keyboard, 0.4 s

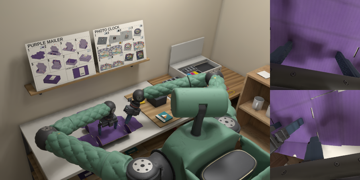R -7 1223 1455, -37 89 -25, 73 45 51, 0. L -135 1269 1417, -6 100 8, 82 0 57, 109. Base. Camera 1285, 2 55 84, 100 -4 0

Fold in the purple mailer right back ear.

R> d69 f12 w69 i11 l15 B 0 0 -0.1
